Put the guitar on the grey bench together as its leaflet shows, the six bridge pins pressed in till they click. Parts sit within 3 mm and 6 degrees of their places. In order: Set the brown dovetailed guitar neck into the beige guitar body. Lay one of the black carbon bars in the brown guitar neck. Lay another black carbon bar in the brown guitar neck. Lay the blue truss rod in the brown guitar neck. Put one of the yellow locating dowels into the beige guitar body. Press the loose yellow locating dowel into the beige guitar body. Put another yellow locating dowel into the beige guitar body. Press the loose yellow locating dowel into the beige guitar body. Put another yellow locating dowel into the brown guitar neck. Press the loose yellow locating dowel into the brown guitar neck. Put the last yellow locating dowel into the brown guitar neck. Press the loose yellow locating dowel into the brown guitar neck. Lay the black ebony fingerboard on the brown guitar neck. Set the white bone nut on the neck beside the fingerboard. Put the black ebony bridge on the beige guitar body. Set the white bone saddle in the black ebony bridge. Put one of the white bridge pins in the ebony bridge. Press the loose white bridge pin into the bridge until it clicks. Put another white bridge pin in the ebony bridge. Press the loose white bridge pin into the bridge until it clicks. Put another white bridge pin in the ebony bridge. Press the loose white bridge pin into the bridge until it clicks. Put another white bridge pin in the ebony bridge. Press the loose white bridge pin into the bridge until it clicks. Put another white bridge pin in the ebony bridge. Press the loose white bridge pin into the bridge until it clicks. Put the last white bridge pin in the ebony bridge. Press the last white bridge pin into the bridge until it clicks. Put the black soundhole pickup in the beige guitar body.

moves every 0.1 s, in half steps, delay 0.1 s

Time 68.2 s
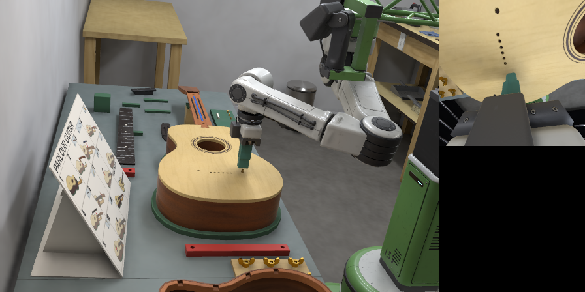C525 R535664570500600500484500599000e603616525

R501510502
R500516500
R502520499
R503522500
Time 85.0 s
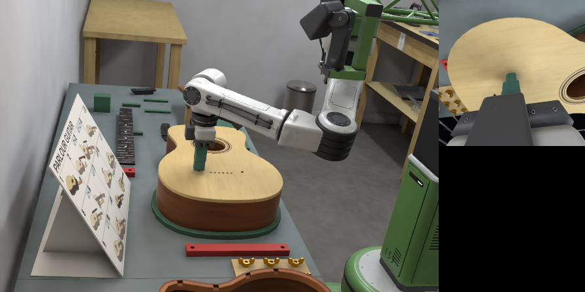C525 R506666566501600500483500599000e577616528

R512468587e461484508
R515486612e446480514
R517496625e432470518
R520498625e420478529
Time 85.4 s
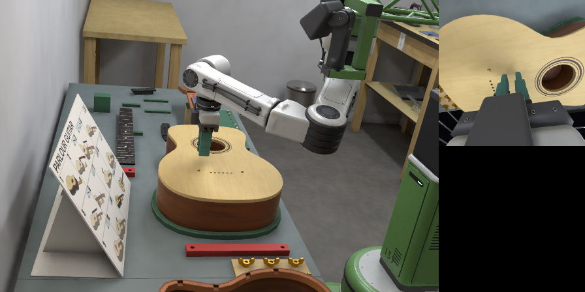C525 R508660585500600500483500599017e567611530

R518500627e413498539
R517500625e408508550
R517500625e403506561
R517500625e401508572
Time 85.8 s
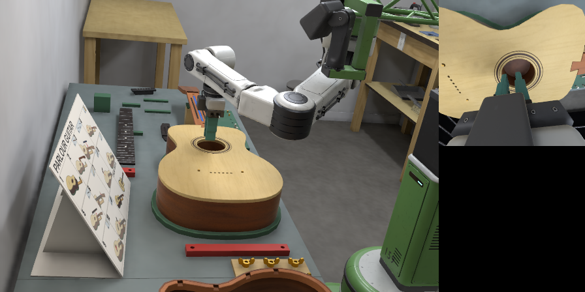C525 R512660611501600500483501599017e547611541

R518500627e401506585
R518500627e405504591
R517500625e410502602
R517500625e418504609
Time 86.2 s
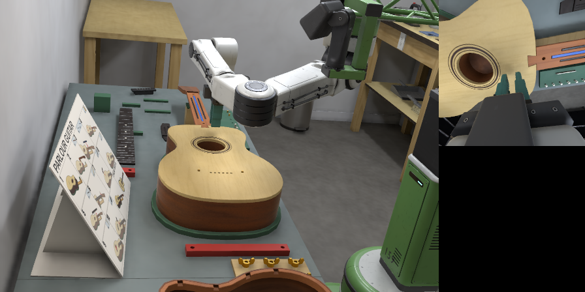C525 R516661638501600500483501599017e527611560

R517502625e426506618
R519508624e437506623
R519514624e447504623
R519520624
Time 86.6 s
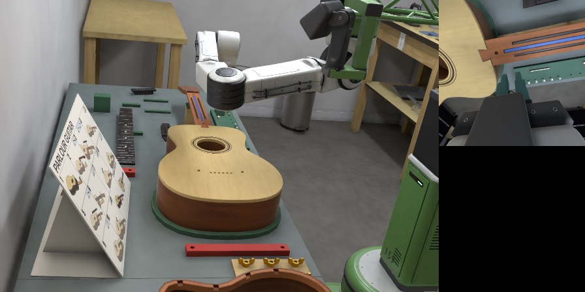C525 R520662664501600499483501599017e513612586

R517524622
R517526622
R516526621e489510623
R516528621e497506622
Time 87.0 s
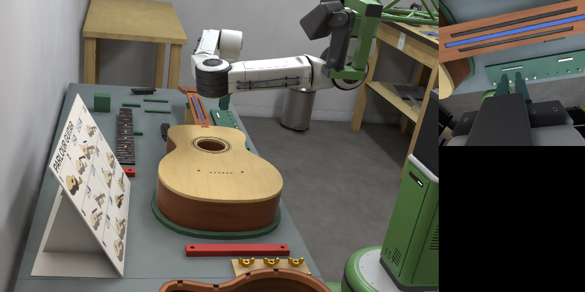C525 R524667690501600499483501599017e508615613

R516532621e506508620
R515538619
R515542619
R515540614
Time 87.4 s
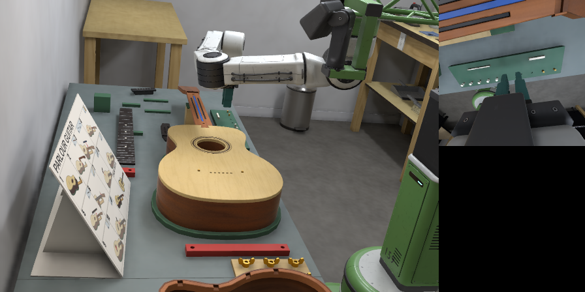C525 R527674715501600499483501599017e511618638

R511534592
R507526566e521502558
R503512535
R499502513
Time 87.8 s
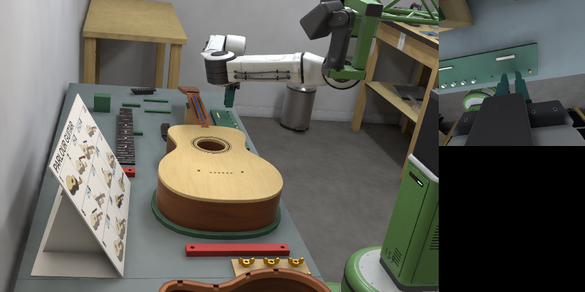C525 R530681733501600499483501599017e516619652

hold
hold
hold
R500514500
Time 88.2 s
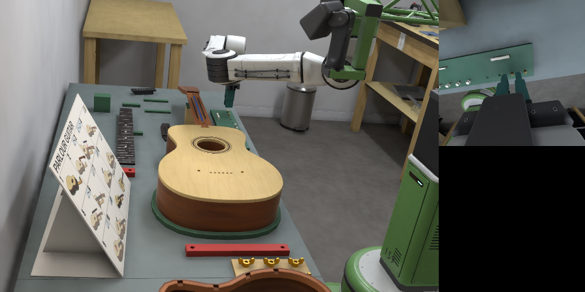C525 R530681734501600500483500599017e516619652

R500528500
R500536500
R497536500
R498528501
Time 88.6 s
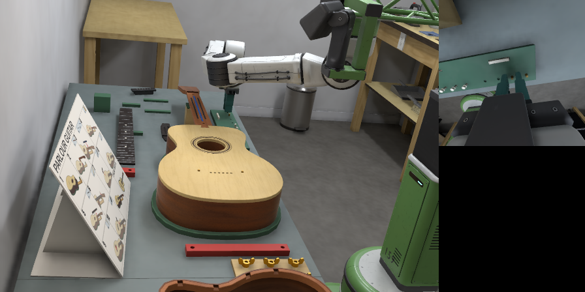C525 R529688734501600500483500599017e517623652

R500516500
hold
hold
hold
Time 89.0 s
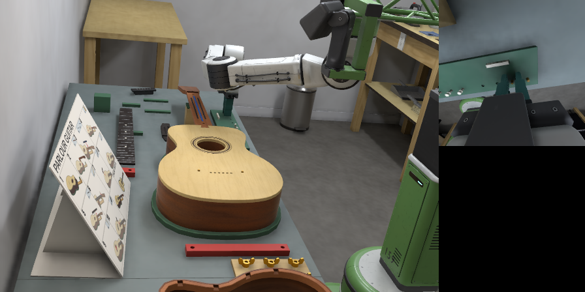C525 R529690734501600500483500599017e518624652

R500500497
R500500497500500500483
R500500497
hold
hold
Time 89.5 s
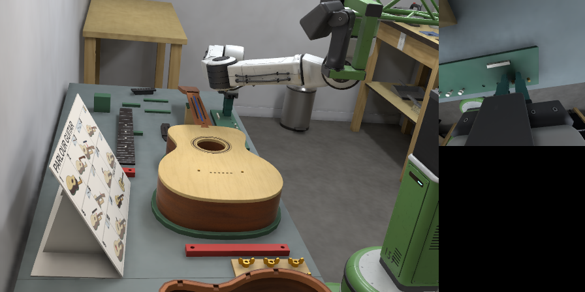C525 R529690733501600500483500599008e518624652

hold
hold
R502496499
R502482499
R496464498
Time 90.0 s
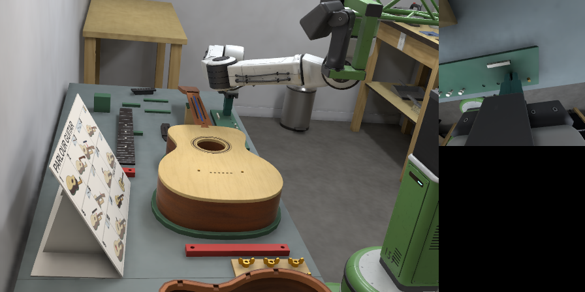C525 R529689733501600500483500599005e517624651

R481438491e486462490
R462420485
R444416476
R432424470
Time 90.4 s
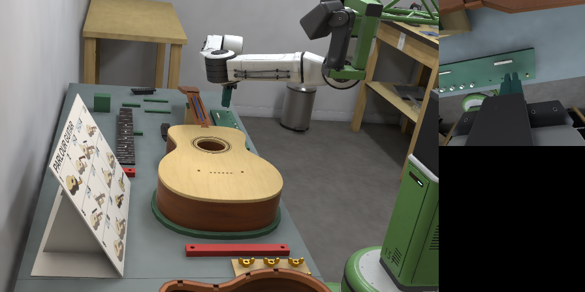C525 R524676731501600500483500599005e514616648

R424432465
R419442464e484460463
R412462462
R408478460
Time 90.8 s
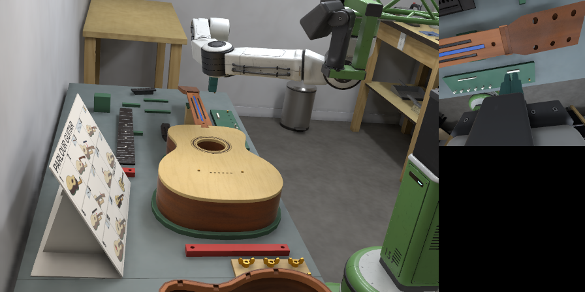C525 R508662724501600500483500599005e510608640

R423490466
R443494474
R471498486500500503500
hold
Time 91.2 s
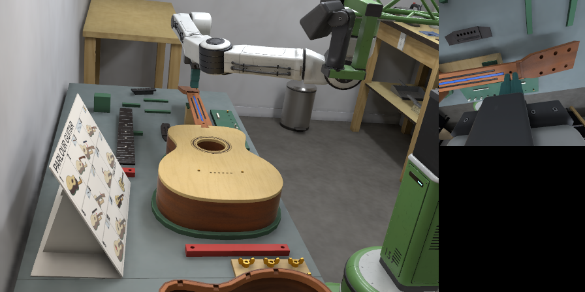C525 R493661717501600500483500599005e509608636

hold
hold
hold
R500498500
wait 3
R500510500
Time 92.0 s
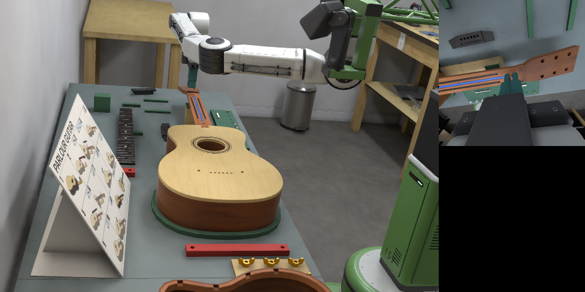C525 R493660717500600500483500599005e509607636

R499518498
R499520498
R499518498
R500514500e500502500
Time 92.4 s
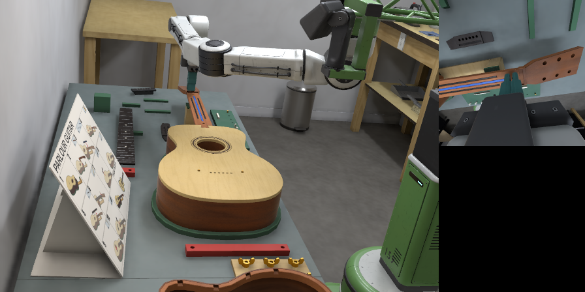C525 R492664717500600500483500599005e509610636

R500510500e500500500
R500504500
R502506499
hold
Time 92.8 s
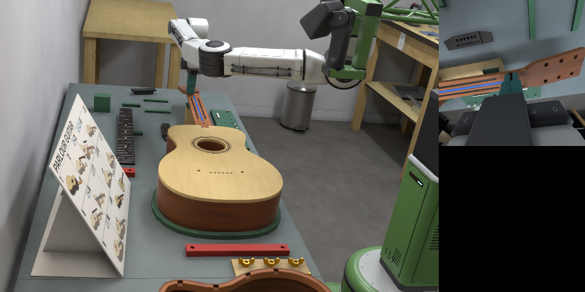C525 R492666717500600500483500599005e510610636

R500506500
hold
R498506501
R501508502
hold
R502510499
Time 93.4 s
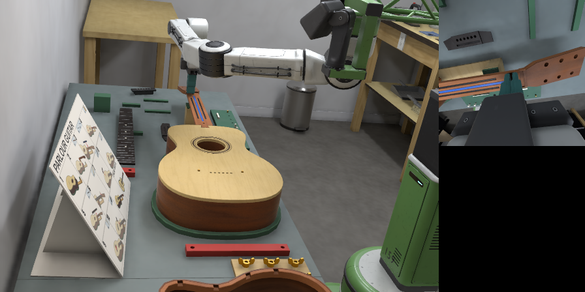C525 R492666717500600500483500599004e510610636

R502510499
hold
hold
hold
R500500500
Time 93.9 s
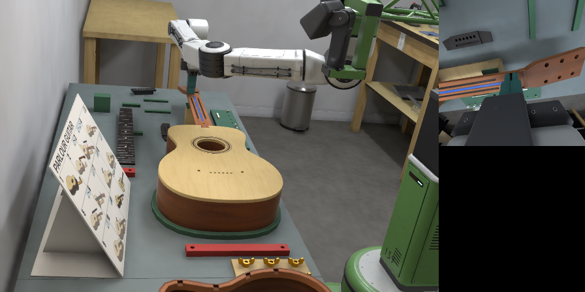C525 R492667717500600500483500599004e510610636

hold
R500498500
hold
R500498500500500500510
R500498500500500500508
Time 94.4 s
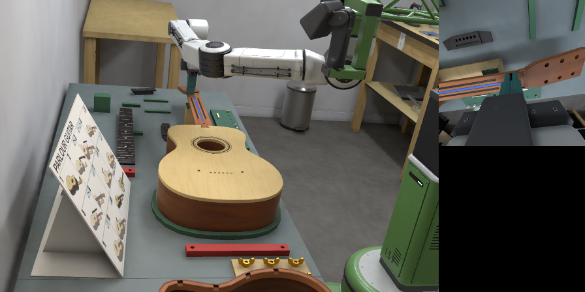C525 R492666717500600500483500599004e510610636

hold
hold
hold
hold
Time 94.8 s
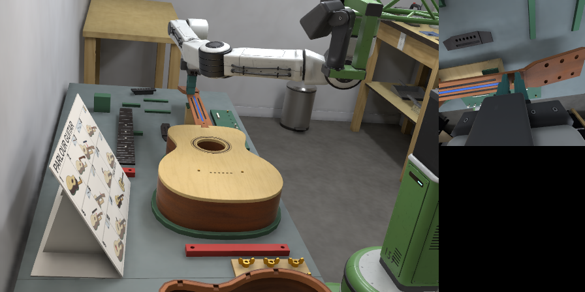C525 R492666717500600500483500599012e510610636

R500496500
R502488499
R503484493500500500540
R509490481506500501540
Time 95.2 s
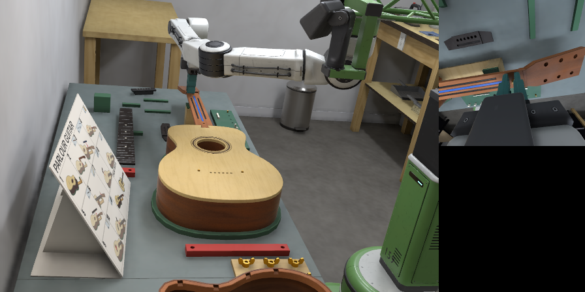C525 R493664716500600500483500599012e509609636

R513500469508500501540
R514504464508500501540
R515502465507500500540
R515502465507500500540
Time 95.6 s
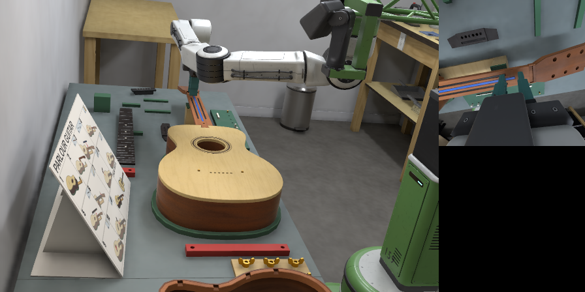C525 R495665710499600506483494598035e508612625

R513502469506500501540
R507502483504500502540
R504500495502500499537e499494491
Re498492501
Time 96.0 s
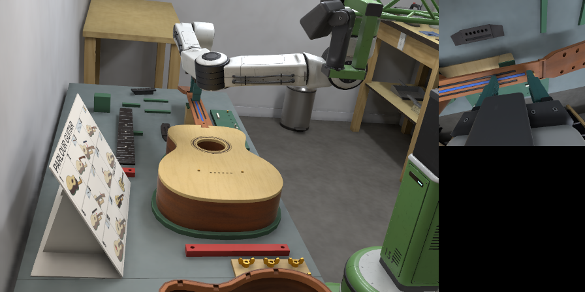C525 R497665706499600509483491598071e508614619

R500498500500500500500
hold
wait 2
R500502500
R500508500
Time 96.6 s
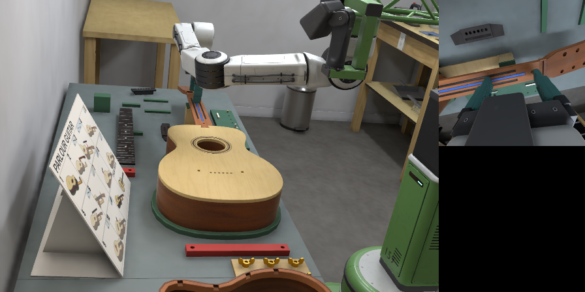C525 R497665705499600509483491598090e508613618

R500512500
R500514500
R502520499
R502526499
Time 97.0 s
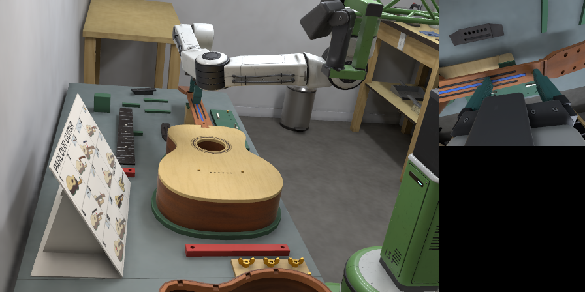C525 R497666706499600509483491598090e508614618

R502532499
R502538499497500500500
R502540499496500498500
R502542499494500499500
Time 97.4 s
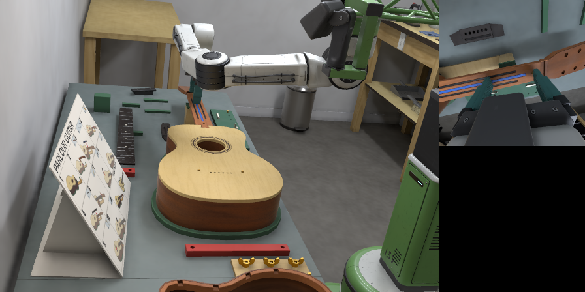C525 R497666706498600508483492598090e508614620

R502542499492500499500
R502544499492500499500
R502542499493500497500
hold
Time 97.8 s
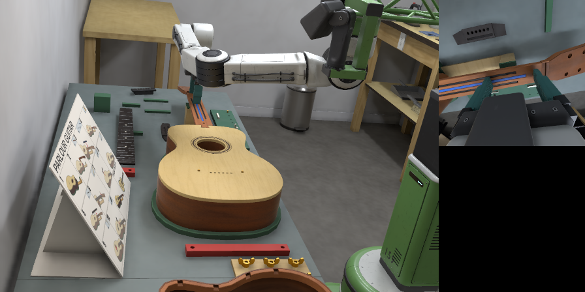C525 R497667706499600503483497599090e508613622

R502542496494500499500
hold
hold
R502530499
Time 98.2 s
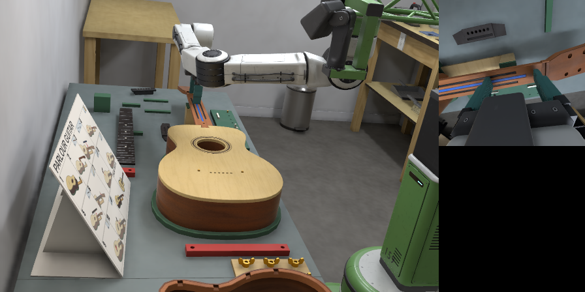C525 R497667706499600503483497599090e508613622

R502514499
R502490499
R508466504494500499460e498474514
R533464536497500500460e500472542
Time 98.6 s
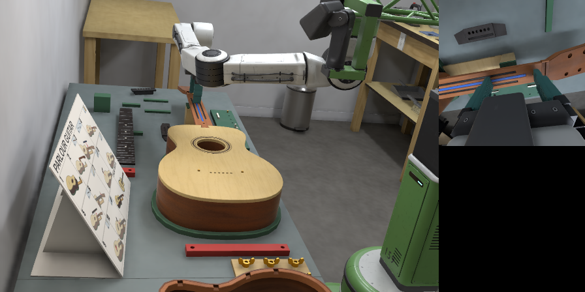C525 R497664706500600501483499599090e508611623

R558482569497500500460e507486569
R573500586e514500586
R574508587500500500460e518502585
R568530582500500500460e523514582
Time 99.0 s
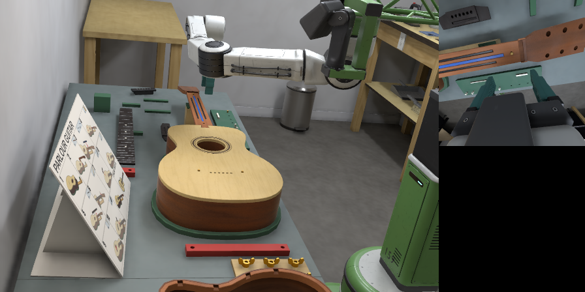C525 R511662722500600500483500599068e510610639

R561554577500500500460e527528574
R559570571500500500460e531534569
R556570566500502500467e533532565
R545558554
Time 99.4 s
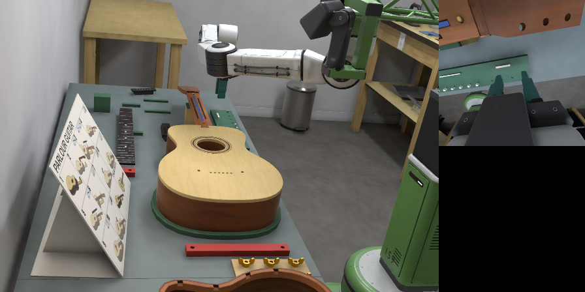C525 R523675737500600499483501599032e517616655

R533542540
R518522522
hold
hold
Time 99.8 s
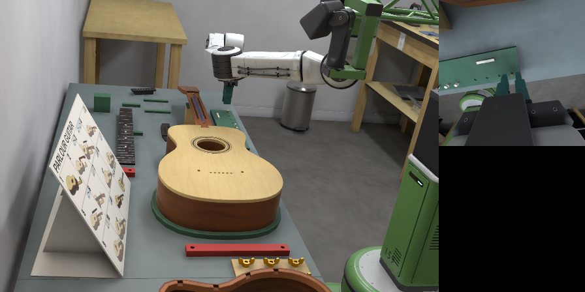C525 R528681742500600499484501599017e520619661

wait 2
R502512499
R502526499
R502536499
R502536499
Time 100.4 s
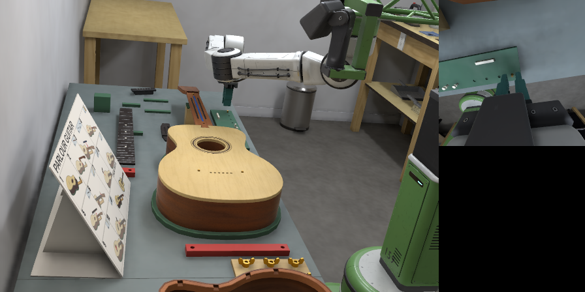C525 R528684742500600499484501599017e521621660

R502528499
R502516499
R500506500
hold
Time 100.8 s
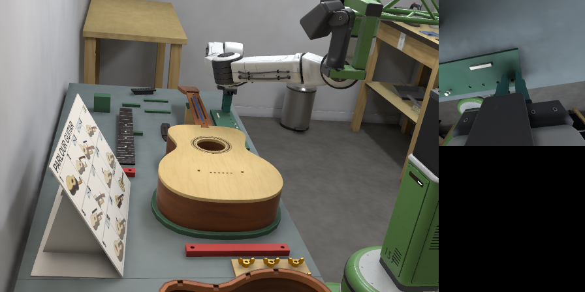C525 R528690742500600499484501599017e522624660

hold
hold
R500500500500498500483
hold
hold
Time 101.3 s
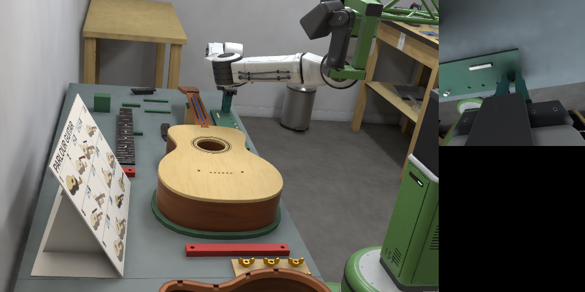C525 R528690742500600500483500599016e522624660

hold
hold
hold
R502488499
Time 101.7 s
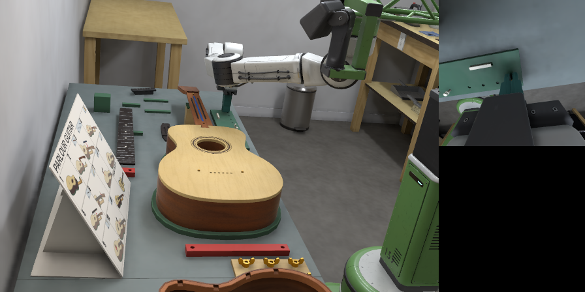C525 R528690742500600500483500599005e522624660

R502468499e493480497
R495446479e479468478
R485430444
R477430411
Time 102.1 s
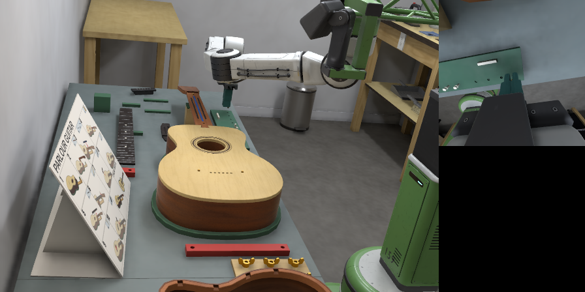C525 R527680737500600500483500599005e517618655

R474436394
R473448385e463482389
R470456381e470480384
R469464380e478482378
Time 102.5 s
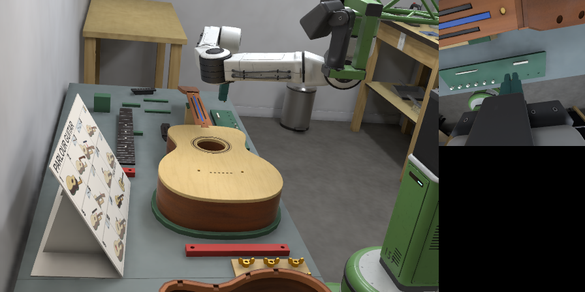C525 R521668714500600500483500599005e509614632

R470470377e488490379
R469474375e497492377
R469478375e506494373
R467482374e515492372
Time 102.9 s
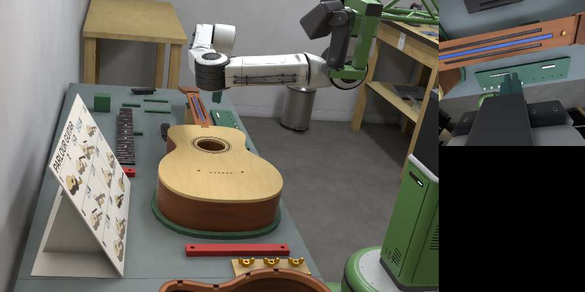C525 R514663688500600500483500599005e508612606

R469488375e525496375
R469492375e534500378
R469494375e542496380
R473496389500500500500
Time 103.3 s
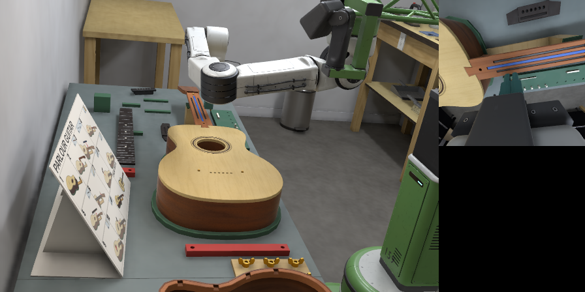C525 R508661662500600500483500599005e515612580

R479498415
R486498446
R494498475
hold
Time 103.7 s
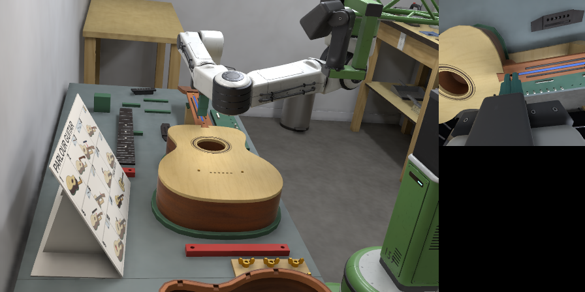C525 R504660649500600500483500599005e521612569

hold
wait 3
R501508502
R501518502
R501522502
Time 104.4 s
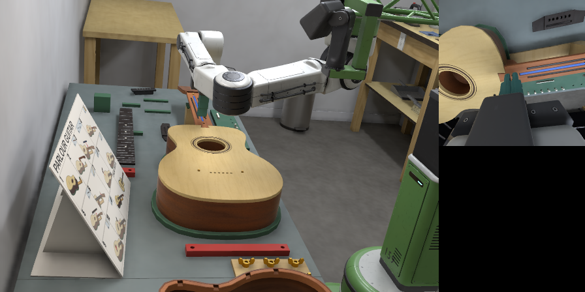C525 R505661649500600500483500599005e521613569

R500518500
R500514500
R500510500
R501506502
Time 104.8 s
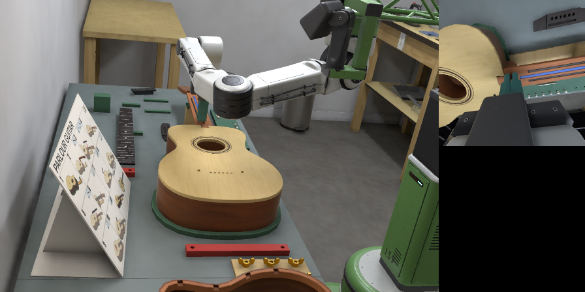C525 R505665649500600500483500599005e522615569

R503504500
R502504499
hold
R500504500
